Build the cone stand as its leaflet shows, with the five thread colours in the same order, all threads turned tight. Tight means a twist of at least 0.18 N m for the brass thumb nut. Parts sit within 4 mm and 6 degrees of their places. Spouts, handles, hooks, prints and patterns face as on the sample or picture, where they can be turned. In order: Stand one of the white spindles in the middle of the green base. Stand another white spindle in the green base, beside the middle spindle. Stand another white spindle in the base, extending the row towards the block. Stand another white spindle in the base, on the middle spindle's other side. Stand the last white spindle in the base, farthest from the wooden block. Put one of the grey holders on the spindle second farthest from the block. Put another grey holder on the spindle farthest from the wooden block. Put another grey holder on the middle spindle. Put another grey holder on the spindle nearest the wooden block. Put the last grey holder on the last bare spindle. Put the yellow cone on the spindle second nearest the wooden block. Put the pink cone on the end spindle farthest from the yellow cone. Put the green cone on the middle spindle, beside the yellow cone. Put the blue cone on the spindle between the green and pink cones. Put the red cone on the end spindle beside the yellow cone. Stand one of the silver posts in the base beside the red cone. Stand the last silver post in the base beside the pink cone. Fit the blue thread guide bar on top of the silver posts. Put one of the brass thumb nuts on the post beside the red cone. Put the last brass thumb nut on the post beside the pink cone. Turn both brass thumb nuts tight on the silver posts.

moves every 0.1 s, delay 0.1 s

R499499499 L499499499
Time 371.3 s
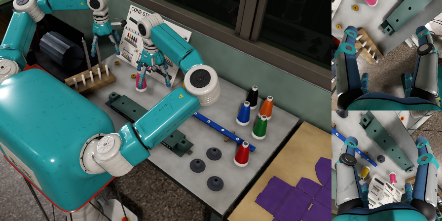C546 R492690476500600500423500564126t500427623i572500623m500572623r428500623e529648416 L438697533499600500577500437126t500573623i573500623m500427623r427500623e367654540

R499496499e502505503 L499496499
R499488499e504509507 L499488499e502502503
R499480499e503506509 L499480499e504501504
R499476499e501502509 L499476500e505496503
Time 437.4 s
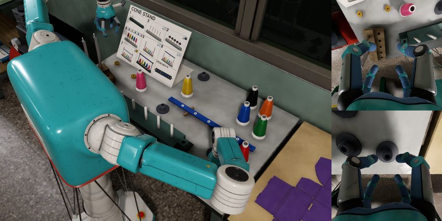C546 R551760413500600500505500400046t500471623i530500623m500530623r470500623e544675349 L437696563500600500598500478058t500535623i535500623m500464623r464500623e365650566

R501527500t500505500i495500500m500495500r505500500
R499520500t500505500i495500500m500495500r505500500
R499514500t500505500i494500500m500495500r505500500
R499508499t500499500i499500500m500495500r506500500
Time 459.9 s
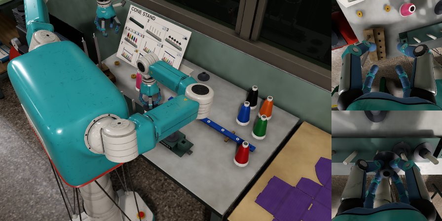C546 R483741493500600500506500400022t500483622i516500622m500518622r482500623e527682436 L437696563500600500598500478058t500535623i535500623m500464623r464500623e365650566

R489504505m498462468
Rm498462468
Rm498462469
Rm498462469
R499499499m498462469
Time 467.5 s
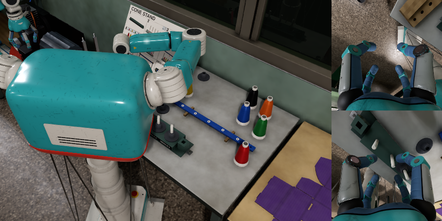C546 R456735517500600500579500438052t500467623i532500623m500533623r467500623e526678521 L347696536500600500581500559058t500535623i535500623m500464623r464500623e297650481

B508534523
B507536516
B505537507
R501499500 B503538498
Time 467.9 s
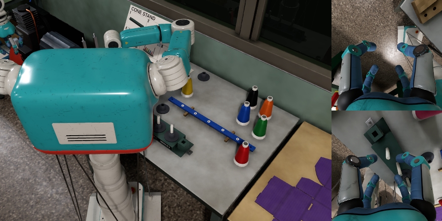C546 R448735523500600500585500448052t500467623i532500623m500533623r467500623e519678532 L337696529500600500573500568058t500535623i535500623m500464623r464500623e295650471

L501498499
hold
hold
hold
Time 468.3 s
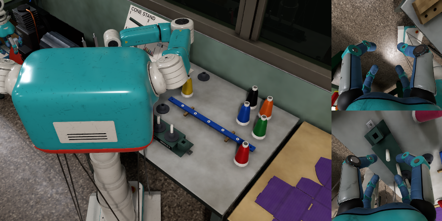C546 R449735523500600500585500447052t500467623i532500623m500533623r467500623e520678531 L338696530500600500574500567058t500535623i535500623m500464623r464500623e295650473

hold
hold
hold
R514504498500504500500 B500500500
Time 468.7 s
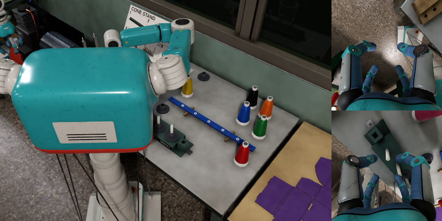C546 R449735523500600500585500447052t500467623i532500623m500533623r467500623e520678531 L338696530500600500574500567058t500535623i535500623m500464623r464500623e295650473

R529510495500509500500
R537513493500513500500
R540514495500517500500
R539514495500519500500
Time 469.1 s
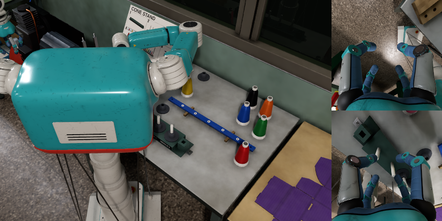C546 R461739521500600500576500434052t500467623i532500623m500533623r467500623e535681526 L338696530500600500574500567058t500535623i535500623m500464623r464500623e295650473

R539514494500519500500
R539513494501519500500
R539513494501519500500
R539513494500519500500
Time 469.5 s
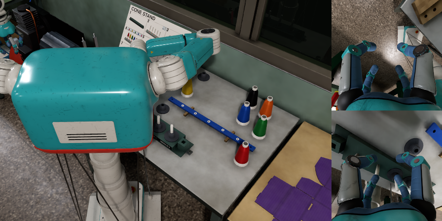C546 R479746519499600500553501415052t500467623i532500623m500533623r467500623e552683517 L338696530500600500574500567058t500535623i535500623m500464623r464500623e295650473

R539512494500518499500
R536511495500514499500
R531510495500509500500
R518505497500505500500
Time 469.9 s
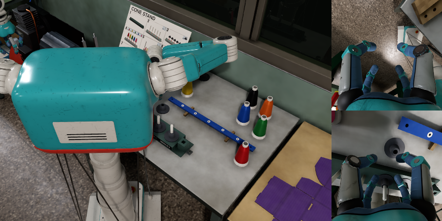C546 R495752517500600500532500405052t500467623i532500623m500533623r467500623e566682505 L338696530500600500574500567058t500535623i535500623m500464623r464500623e295650473

R506501499
R500499500
hold
R500501499t500504500i496500500m500496500r505500500
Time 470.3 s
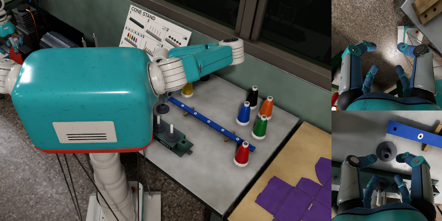C546 R498753517500600500529500404052t500467623i532500623m500533623r467500623e567682503 L338696530500600500574500567058t500535623i535500623m500464623r464500623e295650473

R500515500i495500500m500495500
R500529500t500504500i495500500r505500500e496515500
R500532500t500504500i495500500m500495500r505500500
R500528500t500504500i495500500m500495500r505500500
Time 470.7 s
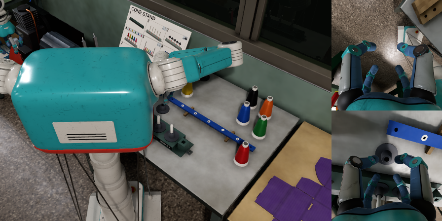C546 R498761517500600500529500404043t500471623i528500623m500528623r472500623e565688503 L338696530500600500574500567058t500535623i535500623m500464623r464500623e295650473

R500522499t500504500i495500500m500495500r505500500
R500514499t500504500i495500500m500495500r505500500
R500507499t500504500i495500500m500495500r505500500
R500502500t500504500i495500500m500495500r506500500
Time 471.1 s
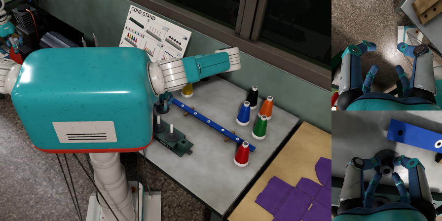C546 R498770517500600500529500404033t500476623i522500623m500523623r477500623e564692503 L338696530500600500574500567058t500535623i535500623m500464623r464500623e295650473

Rt500504500i495500500m500495500r506500500
Rt500504500i494500500m500495500r506500500
Rt500504500i499500499m500500499r501500499
R500499499t500505498i490500495m500491496r511500495
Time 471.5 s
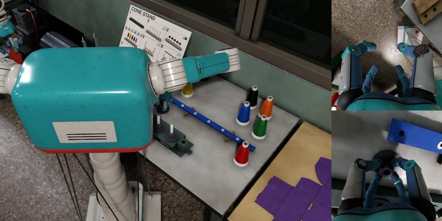C546 R498771517500600500529500404026t500481623i519500624m500519624r481500624e564692503 L338696530500600500574500567058t500535623i535500623m500464623r464500623e295650473

Rt500517490i473500483m500474484r527500483
Rt500526482i462500470m500462471r539500469
Rt500528480i460500466m500460467r541500465
R500494499
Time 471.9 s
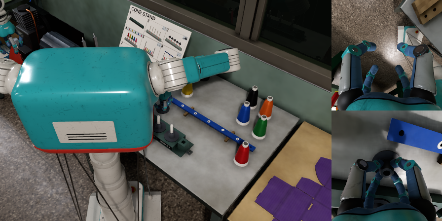C546 R498771517500600500529500404021t500483622i517500622m500517622r483500623e564692503 L338696530500600500574500567058t500535623i535500623m500464623r464500623e295650473

R499486500r540500466
R494477500
R487469500
R480463501500499500500
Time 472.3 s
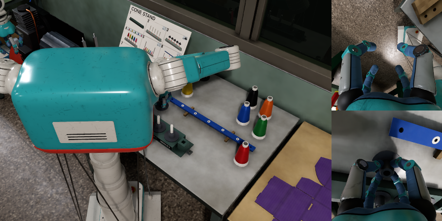C546 R495762517500600500529500404021t500483622i517500622m500517622r483500623e564689505 L338696530500600500574500567058t500535623i535500623m500464623r464500623e295650473

R474460501e483485523
R470459501
R468461501
R464465501500499500500
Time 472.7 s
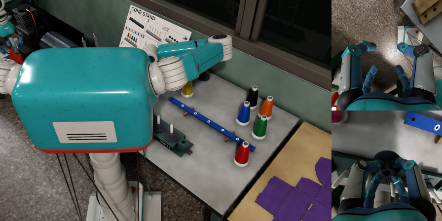C546 R483745518500600500530500405021t500483622i517500622m500517622r483500623e554683515 L338696530500600500574500567058t500535623i535500623m500464623r464500623e295650473

R461468502
R458474503
R456482503
R456495503500499500500
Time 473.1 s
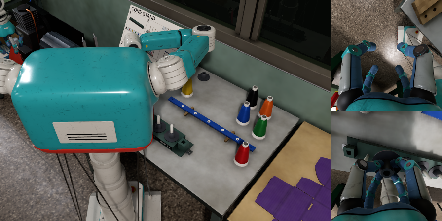C546 R464734519500600500531500405021t500483622i517500622m500517622r483500623e536681526 L338696530500600500574500567058t500535623i535500623m500464623r464500623e295650473

R459508503
R470517502
R481520501
R492513500
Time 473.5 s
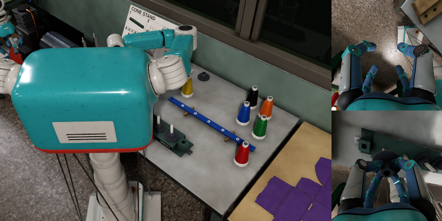C546 R451740520501600500531500405021t500483622i517500622m500517622r483500623e522685529 L338696530500600500574500567058t500535623i535500623m500464623r464500623e295650473

hold
R500499499
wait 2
R500501500500500501500
R501502501499500501500
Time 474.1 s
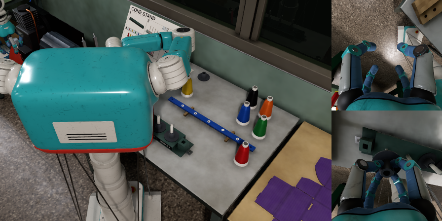C546 R450742520500600500531500405021t500483622i517500622m500517622r483500623e522686529 L338696530500600500574500567058t500535623i535500623m500464623r464500623e295650473

R501503501499500501500i461501468r540501466
R501503501
R500504500
R500504500
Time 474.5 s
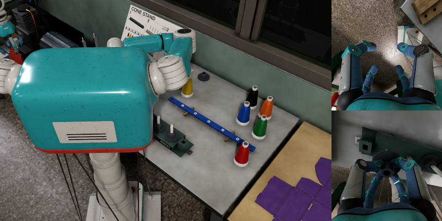C546 R450744521499600499531499405021t500483622i517500622m500517622r483500623e523688528 L338696530500600500574500567058t500535623i535500623m500464623r464500623e295650473

R500503499
R500503499
R500503499
R500503499i461501468r540501466
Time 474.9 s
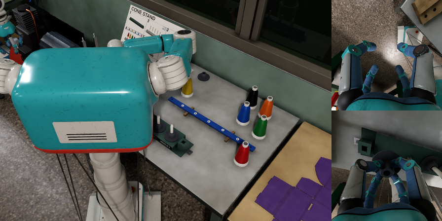C546 R450746521499600499531499405021t500483622i517500622m500517622r483500623e523689528 L338696530500600500574500567058t500535623i535500623m500464623r464500623e295650473

Ri461501468r540501466
Ri461501468r540501466
Ri461501468r540501466
Ri461501468r540501466
R500501499i461501468r540501466
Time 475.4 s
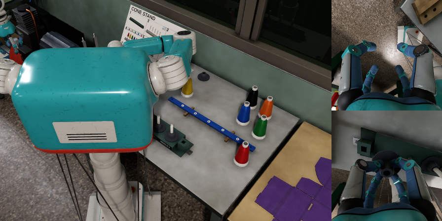C546 R450747521499600499531499405021t500483622i517500622m500517622r483500623e523689528 L338696530500600500574500567058t500535623i535500623m500464623r464500623e295650473

R500512499i461501468r540501466
R499523499i461501468r540501466
R499527499i461501468r540501466
R500527498i461502468r540501466
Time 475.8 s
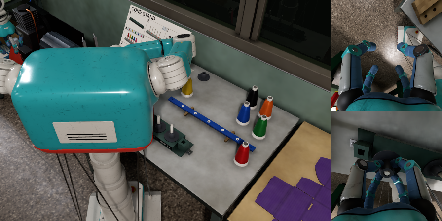C546 R450755521499600499531499405021t500483622i517500622m500517622r483500623e522694527 L338696530500600500574500567058t500535623i535500623m500464623r464500623e295650473

R500520499i461502468r540502466
R500513499i461502468r540502466
R500509499i461502468r540502466
R500507499i461502468r540502466
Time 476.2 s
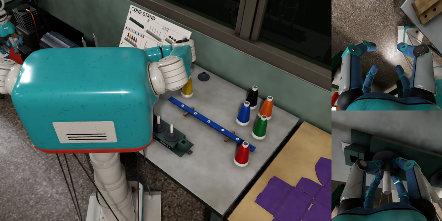C546 R450763520499600499531499405021t500483622i517500622m500517622r483500623e522698525 L338696530500600500574500567058t500535623i535500623m500464623r464500623e295650473

R500503499i461502468r540502466
R500501499i461502468r540502466
Ri461502468r540502466
Ri461502468r540502466
Rt500521487i468502478m500468478r533502477
Rt500508496i487501494m500488494r513501494
Rt500499500i501500500m500501500r499500500
Rt500498500i502500500m500502500r498500500
Rt500497500i502500500m500503500r497500500
R500500499t500496500i503500500m500503500r497500500
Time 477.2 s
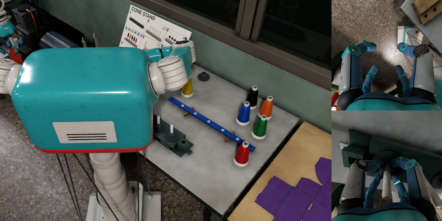C546 R450764520499600499531500405026t500480622i520500623m500520623r481500623e522699525 L338696530500600500574500567058t500535623i535500623m500464623r464500623e295650473

R500496500t500487501i513500500m500513500r486500500
R500483500m500511500r488500500e501489504
R500469499t500492500i509500500e502481507
R500460499
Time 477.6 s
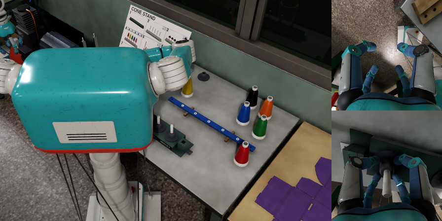C546 R450759520499600499531500405048t500469623i531500623m500530623r470500623e522695526 L338696530500600500574500567058t500535623i535500623m500464623r464500623e295650473

R502457500t500499500
R510464501499499500500
R521473502499498500500
R534477503500494500500
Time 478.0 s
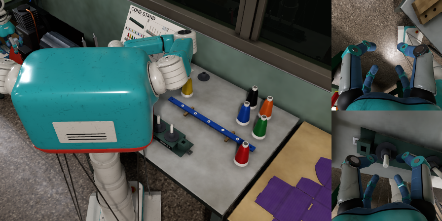C546 R453743521499600498532499405052t500467623i533500623m500532623r467500623e527686528 L338696530500600500574500567058t500535623i535500623m500464623r464500623e295650473

R543477505500490500500
R547479506500487500500
R548482507500485500500
R549484507500484500500
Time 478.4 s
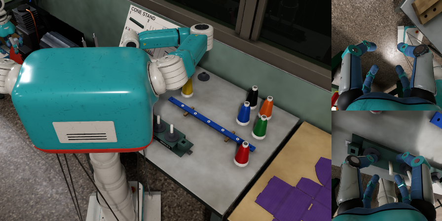C546 R472734523498600499547500412052t500467623i533500623m500532623r467500623e547677521 L338696530500600500574500567058t500535623i535500623m500464623r464500623e295650473

R550486508500484500500
R551489509500484500500
R550492510500483500500
R550495512500483500500
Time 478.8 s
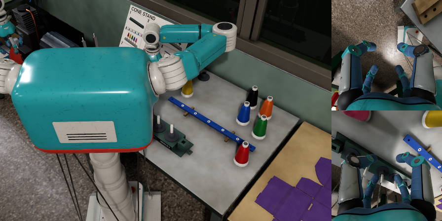C546 R494729528499600499567500426052t500467623i533500623m500532623r467500623e566669507 L338696530500600500574500567058t500535623i535500623m500464623r464500623e295650473

R550499514500484500500
R550503515501484500500e520487469
R549506516501484500500
R548509517500484500500
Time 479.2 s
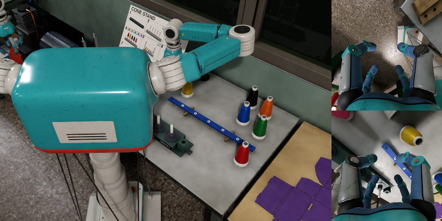C546 R516730534499600499583501444052t500467623i533500623m500532623r467500623e576664493 L338696530500600500574500567058t500535623i535500623m500464623r464500623e295650473

R547511518500483500500
R545513520501483500500
R544516521501484500500
R542518523500484500500
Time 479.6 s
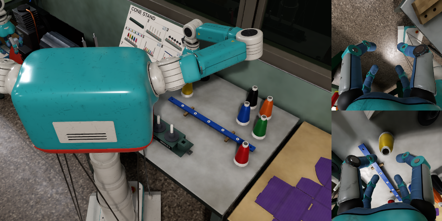C546 R536735543499600500594501466052t500467623i533500623m500532623r467500623e579664487 L338696530500600500574500567058t500535623i535500623m500464623r464500623e295650473

R540519525500483500500
R535521530501483499500
R529521535501484499500
R517520540501485500500
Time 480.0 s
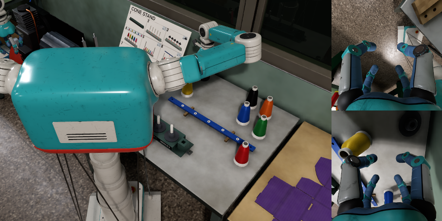C546 R553745556500600500599500490052t500467623i533500623m500532623r467500623e576671493 L338696530500600500574500567058t500535623i535500623m500464623r464500623e295650473

R506517544501488500500
R497513540501492499500
R493508531501496499500
R495503517
